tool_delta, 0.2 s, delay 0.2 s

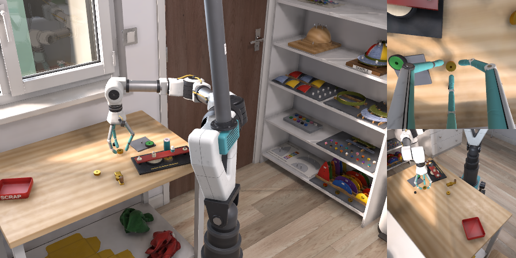R -336 1049 1694, 1 100 0, -100 1 1, 45, tips 0 -30 199, 24 14 199, -24 14 199. Base. Camera 1854, 0 49 87, 100 -1 0

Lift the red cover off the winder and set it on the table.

R512462464500499586533t500485500i515509500m485509500 B500500500
